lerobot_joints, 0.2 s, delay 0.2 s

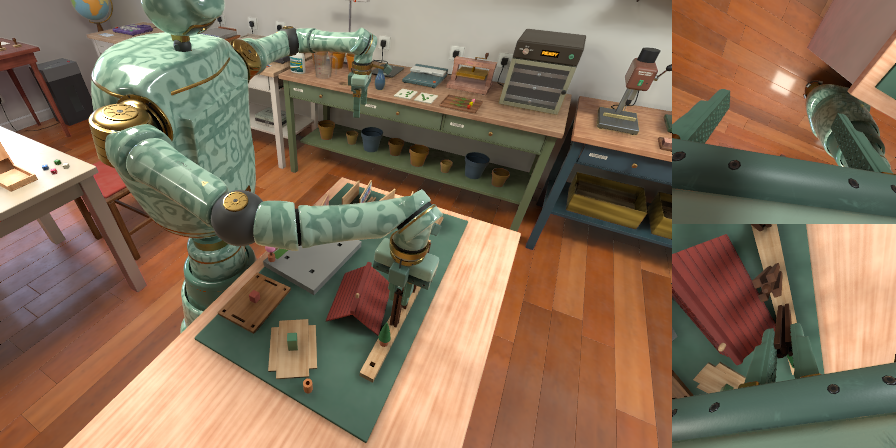R joints 84 26 -75 50 111 -110 -17, 623 -265 116, 0 0 -100, 97 -25 0, 16. L joints 48 87 -37 108 129 -117 59, 378 481 193, 0 0 -100, 0 -100 0, 110. Torso joints 353. Base. Camera 619 -767 710, -19 74 -64, 97 26 1
{"right_j1.pos": 84.1, "right_j2.pos": 25.8, "right_j3.pos": -75.0, "right_j4.pos": 50.4, "right_j5.pos": 111.1, "right_j6.pos": -110.4, "right_j7.pos": -16.6, "right_grip.pos": 15, "left_j1.pos": 48.1, "left_j2.pos": 87.3, "left_j3.pos": -36.9, "left_j4.pos": 108.5, "left_j5.pos": 128.8, "left_j6.pos": -117.1, "left_j7.pos": 59.5, "left_grip.pos": 100, "t1.pos": 353.3, "forward.pos": 0.0, "left.pos": 0.0, "turn_left.pos": 0.0}

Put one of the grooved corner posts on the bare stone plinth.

{"right_j1.pos": 87.2, "right_j2.pos": 26.4, "right_j3.pos": -74.6, "right_j4.pos": 51.9, "right_j5.pos": 114.8, "right_j6.pos": -115.3, "right_j7.pos": -13.3, "right_grip.pos": 0, "left_j1.pos": 48.1, "left_j2.pos": 87.3, "left_j3.pos": -36.9, "left_j4.pos": 108.5, "left_j5.pos": 128.8, "left_j6.pos": -117.1, "left_j7.pos": 59.4, "left_grip.pos": 100, "t1.pos": 353.3, "forward.pos": 0.1, "left.pos": 0.0, "turn_left.pos": 0.0}
